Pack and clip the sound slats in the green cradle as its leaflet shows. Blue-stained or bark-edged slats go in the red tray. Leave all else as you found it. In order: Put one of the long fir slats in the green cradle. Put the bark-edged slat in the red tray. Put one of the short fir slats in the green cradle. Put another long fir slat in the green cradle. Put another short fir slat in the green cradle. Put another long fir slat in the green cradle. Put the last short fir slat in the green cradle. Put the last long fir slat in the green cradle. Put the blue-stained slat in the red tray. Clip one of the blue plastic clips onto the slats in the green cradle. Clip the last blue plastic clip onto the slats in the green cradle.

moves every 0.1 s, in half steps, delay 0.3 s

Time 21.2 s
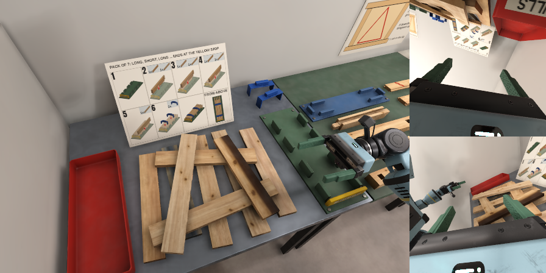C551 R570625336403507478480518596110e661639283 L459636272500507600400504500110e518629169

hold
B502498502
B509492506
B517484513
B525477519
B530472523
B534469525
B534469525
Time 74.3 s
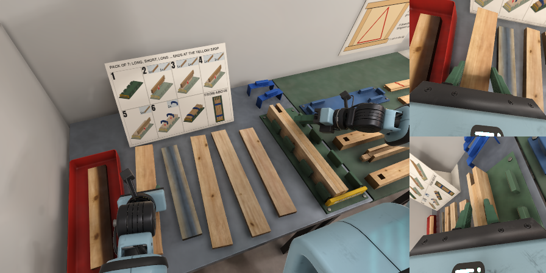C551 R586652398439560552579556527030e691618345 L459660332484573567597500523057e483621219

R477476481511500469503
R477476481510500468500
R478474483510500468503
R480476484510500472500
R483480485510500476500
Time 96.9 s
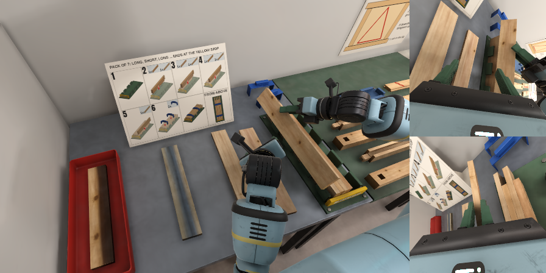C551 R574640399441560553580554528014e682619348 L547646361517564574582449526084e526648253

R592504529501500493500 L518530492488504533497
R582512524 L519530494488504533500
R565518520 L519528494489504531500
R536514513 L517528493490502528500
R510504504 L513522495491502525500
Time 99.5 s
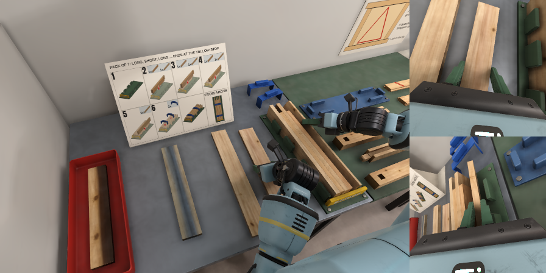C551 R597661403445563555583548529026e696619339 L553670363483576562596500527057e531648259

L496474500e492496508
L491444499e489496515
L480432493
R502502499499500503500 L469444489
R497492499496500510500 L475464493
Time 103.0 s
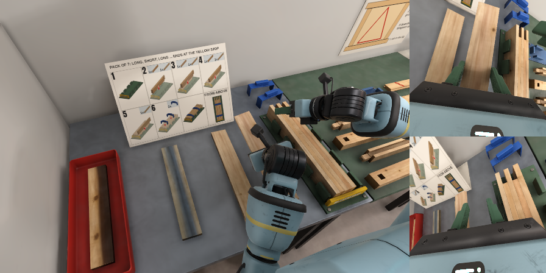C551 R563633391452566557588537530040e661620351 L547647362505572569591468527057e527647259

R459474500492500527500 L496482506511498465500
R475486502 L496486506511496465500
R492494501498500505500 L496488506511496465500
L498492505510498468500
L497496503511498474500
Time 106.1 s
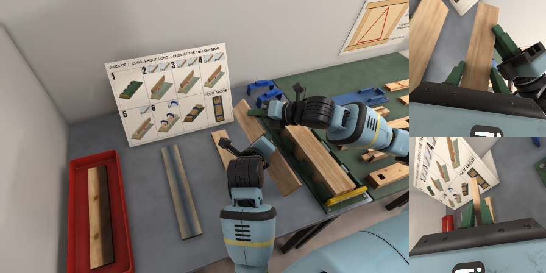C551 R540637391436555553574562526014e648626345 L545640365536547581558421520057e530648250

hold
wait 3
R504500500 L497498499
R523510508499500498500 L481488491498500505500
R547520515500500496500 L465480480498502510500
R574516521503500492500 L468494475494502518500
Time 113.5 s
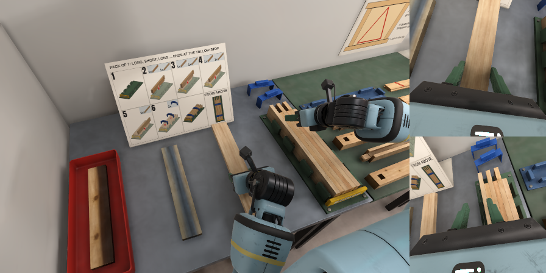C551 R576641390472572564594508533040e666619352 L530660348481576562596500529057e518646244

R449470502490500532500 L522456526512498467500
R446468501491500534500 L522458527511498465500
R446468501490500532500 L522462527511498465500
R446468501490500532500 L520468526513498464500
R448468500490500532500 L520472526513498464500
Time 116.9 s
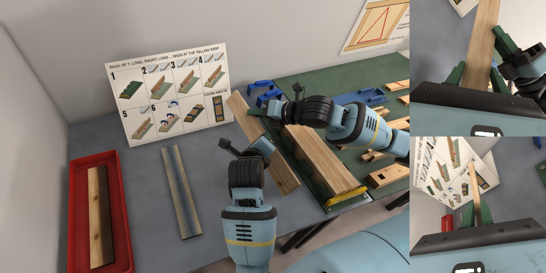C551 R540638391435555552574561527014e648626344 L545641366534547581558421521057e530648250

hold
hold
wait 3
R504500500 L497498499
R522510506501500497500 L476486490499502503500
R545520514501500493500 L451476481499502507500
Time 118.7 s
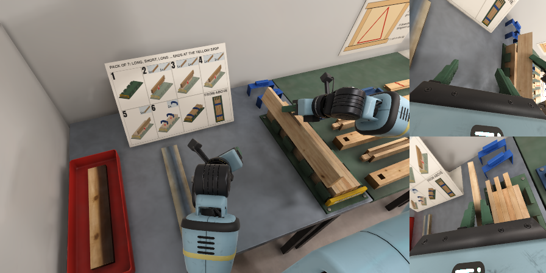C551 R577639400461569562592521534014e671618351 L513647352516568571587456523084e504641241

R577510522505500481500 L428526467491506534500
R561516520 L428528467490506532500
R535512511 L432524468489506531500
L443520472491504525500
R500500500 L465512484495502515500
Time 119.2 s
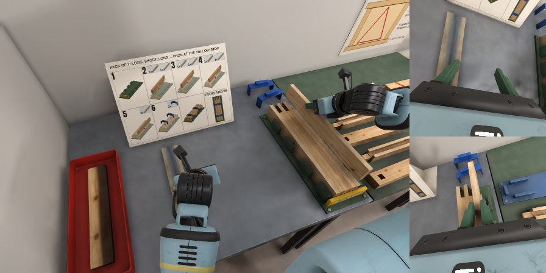C551 R598641405475571566594501534014e685613351 L493655343497577564597487520081e493634233

hold
hold
hold
hold
R500510496501502497500 L482516519500490500500
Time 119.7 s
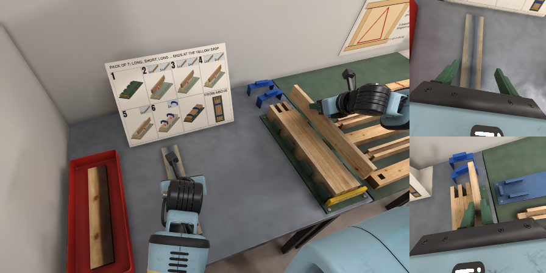C551 R599642406475571566594501534014e687613351 L485658339489579560598500518081e489630230

R501520493 L466532534503480501497
R500530496 L470542532503482501500
R501528497 L482544519503488501496
R499518498 L492544506
R497508497 L497542499500498500460
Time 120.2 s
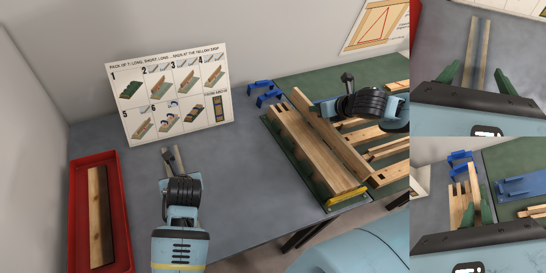C551 R599646405477571567594500533014e686614350 L481663344483578560596500528078e493634235

R497504497 L500526500500500500460
R497506497500502500500 L500510500500500500460
R499512498 L499504498498500501490
R501518497 L499504498498500501490
R502522495501500502500 L499504498500500500490
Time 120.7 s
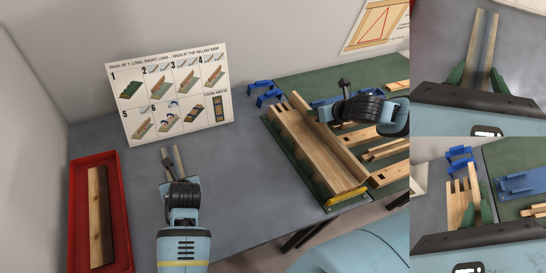C551 R599649405477570567594500533014e686616349 L480671345481578560595500530057e495636235

R503520492503500503500
R503520492505500502500
R503518492505500502508 L499498498
R504514494499500509500 L500470500
R504508494494500516500 L500434500
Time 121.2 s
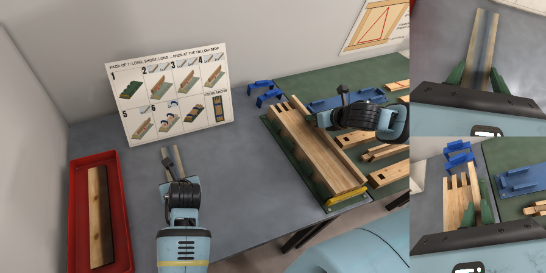C551 R599654403476568569594500533014e687618346 L480671345481578560595500530057e495636235

R503504492489500520500 L501410502
R501506491489500520500 L502416499
R501508491487498521500 L499448498
R501508491487498521515 L500482500
R500508489490500513512
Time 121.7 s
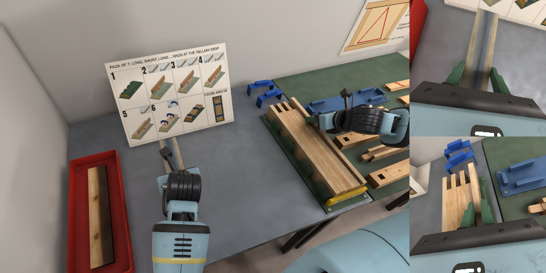C551 R600656404467567567594513532016e691618344 L480655345481578560595500530057e491633237

R498506490493500505500
R498506490
hold
hold
hold
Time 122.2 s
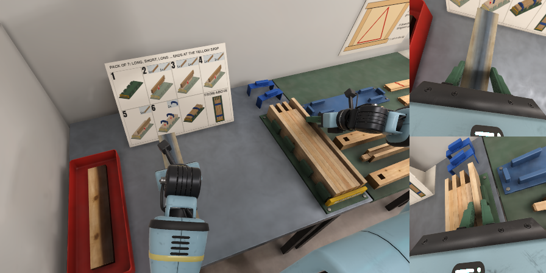C551 R600657403461567563592524532026e694618342 L480653345481578560595500530057e490632238

hold
R500502500 L500498500
R503486501
R499468498499500498504
R476456489501500493500
R447458472502498488504
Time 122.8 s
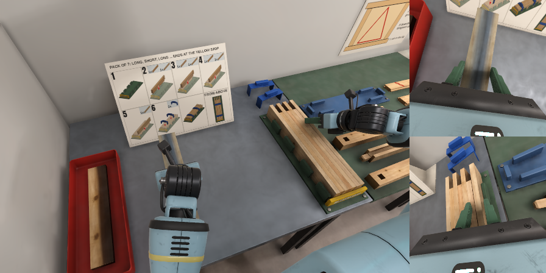C551 R600656402460567562592524532028e694617343 L480653345481578560595500530057e490632238

R424458463502498484500
R415460458501500482504
R419464458501500482500
R433468463502500484500
R460480478
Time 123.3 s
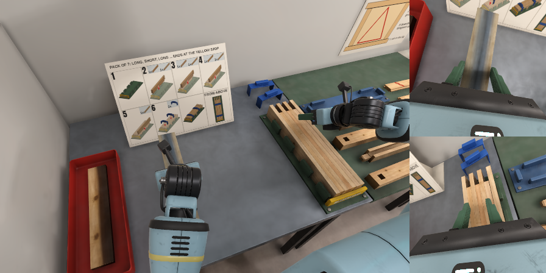C551 R586645395467571563593514533040e679618349 L480653345481578560595500531057e490632238

R486494493
hold
hold
R499506533502496499507 L469498489
R497510571501492497517 L439498478
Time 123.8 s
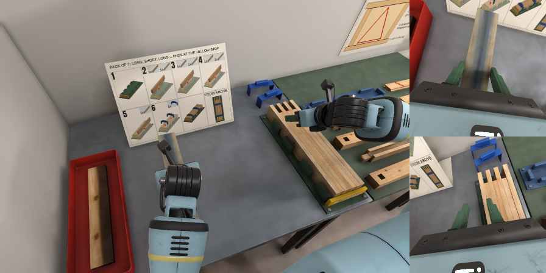C551 R576641390472572564594507533040e666618352 L480653345481578560595500530057e490632238

R496512595501490497500 L418498469500498500500e476476469
R497512601503490497512 L407498465
R498514603503490497500 L404496462500498500500
R498512603503490497509 L402494463
R498514603504490498500 L404498462499496503500
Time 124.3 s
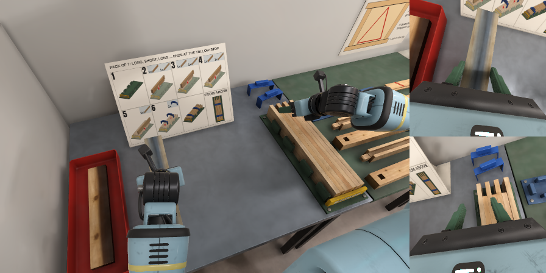C551 R576643408470572563592504539066e666614356 L464653339481578559595500531057e485627231

R497514601504490498507e467480514 L402498463
R498512594503490497500 L402498463
R497510581503492497500 L404496462500498500500
R499506548502494499500 L414498466
R500502515 L430498473501498502500
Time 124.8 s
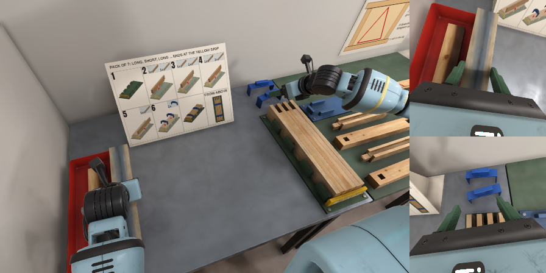C551 R575646435466571562588501547082e659607361 L438653329480578559595500532057e478618225

L458496483501498502500
hold
hold
hold
R492516512502500499497 L500526500
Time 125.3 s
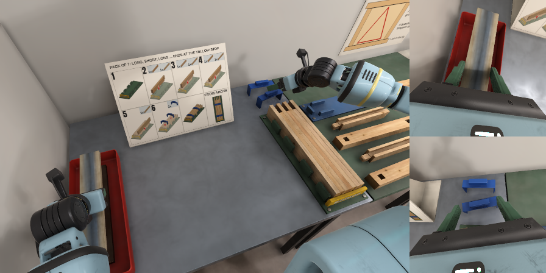C551 R575647441465571561587500549082e656605362 L423652323479578559594500534057e475614225

R484532524502500499495 L500552500
R482542525 L500560500
R485540521 L498550501
R492538512 L499538498
R497532503 L501528497
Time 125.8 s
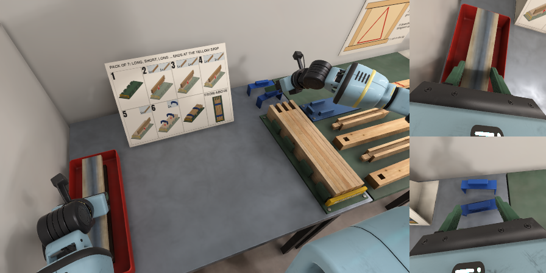C551 R573653445465571562587500549077e649605361 L423661323479578559594500533057e477617226

R502520499 L501514497499500498500
R502508499500500500497 L500504500
R500500500500500500497
R498500501500500500460
R498500501500500500460
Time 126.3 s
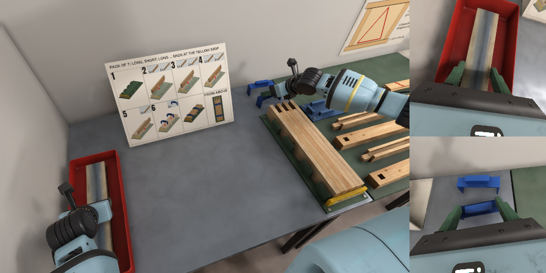C551 R572659447465570562587500549074e645606360 L423667323480578559594499533057e478619227

R500498500500500500460
R500498500500500500490
R500500500500500500490 L500502500500500500517
R500500500500500500490
hold
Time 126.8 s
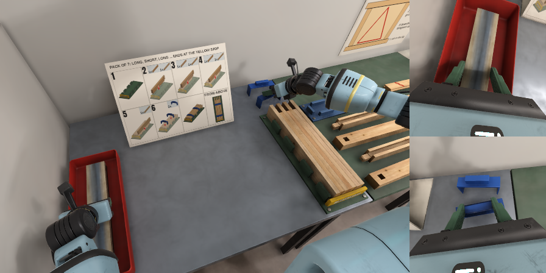C551 R572659447465571562587500549059e645606360 L423667323480578559594499533057e478619227

hold
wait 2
L500494500
L500468500
R500496500 L505438502
R500476500 L522422506e490484487
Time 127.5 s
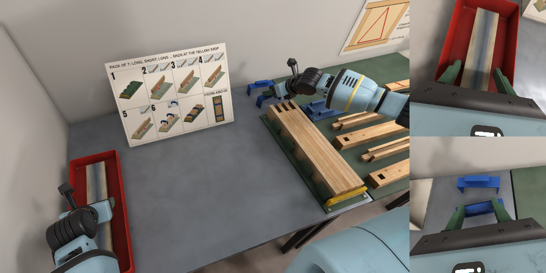C551 R572659447465571562587500549059e645606360 L423667323480578559594499533074e478619227

R500452500 L543424510500500500505
R501432502 L570442516503502501500
R501424502 L590460523505502502503
R500428500 L597470524
R502442499 L597470524504502500503
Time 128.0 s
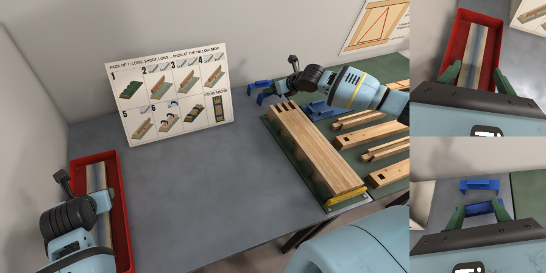C551 R572653447465570562587500549059e648604362 L429650325479578559594500534079e477616223

R500466500 L589472521504502500500
R500490500 L575478518
L542486513502500499500
L515496505
hold
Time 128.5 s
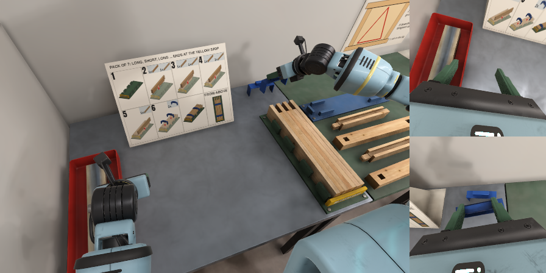C551 R572638447465571562587500549059e650599364 L453642330478575562594500533085e481620223

hold
R511500469500506500500
R523500436500510500500
R534502414500510500500
R536502405498512501500
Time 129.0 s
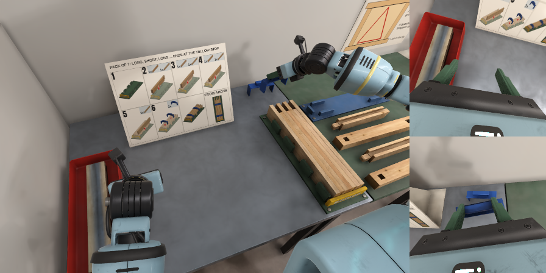C551 R572638446466571562587500549059e652600364 L457641331478575563594499533085e481621223

R536504400498512501500
R537504402498512501500
R538504404498512501500
R536506405498510501500
R532510415500508500500
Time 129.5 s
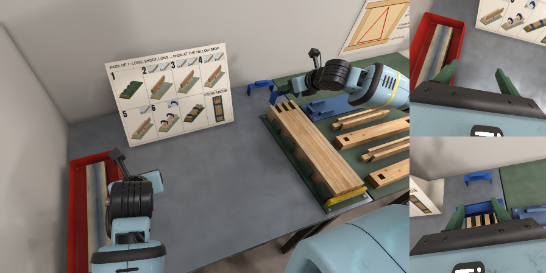C551 R581638422472571565592500539059e669608359 L457641331478575563594499533085e481621223

R523512432e525522477
R513510460e513516484
R505504485
hold
hold
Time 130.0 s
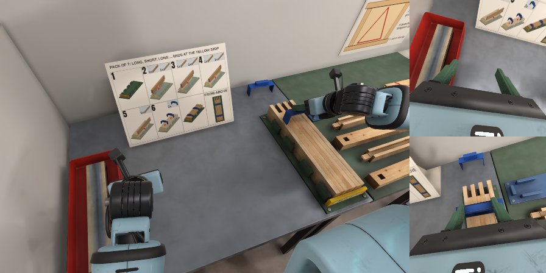C551 R589640401476571566594501533059e677614354 L457641331478575563594499533085e481621223

R499504498499498498500
R499508498
R497514499
R499520498
R500530500
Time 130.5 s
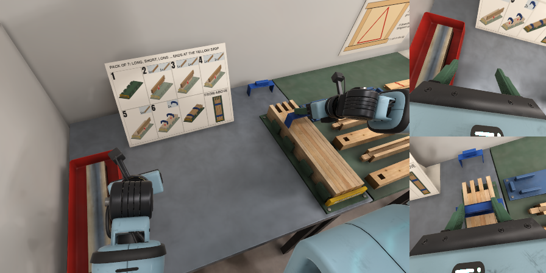C551 R589641400476571566594500534059e677614354 L457641331478575563594499533085e481621223

R500538500
R499542498
R499540498
R499528498
R500520500
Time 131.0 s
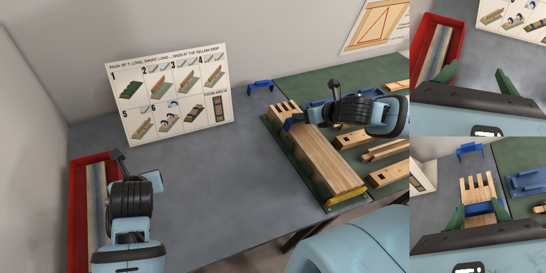C551 R589649400476571566594500534059e677617351 L457641331478575563594499533085e481621223

hold
R500504500
hold
hold
R499504498497500499517
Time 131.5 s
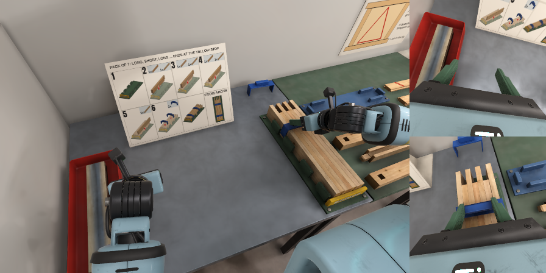C551 R589654400476571566594500534059e677618350 L457641331478575563594499533085e481621223

hold
R500500500498500501500
hold
hold
hold
R500490500
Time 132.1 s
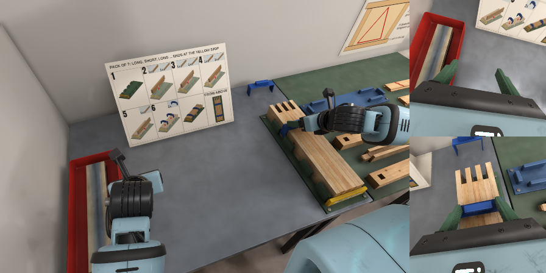C551 R589655400477572566594500534076e677618350 L457641331478575563594499533085e481621223

R500472500
R497456508500500500506
R493448520
R489446531500500500507
R489456535
R490470528
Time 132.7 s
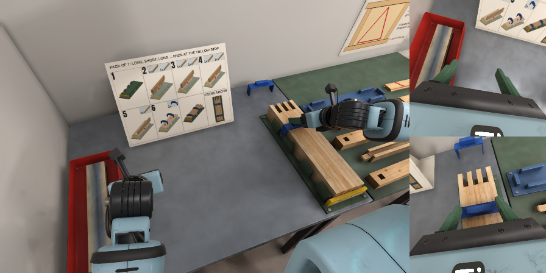C551 R588648401477572565594500534082e676615353 L457641331478575563594499533085e481621223

R495486513
hold
hold
R500500500 B500500505
B500500518
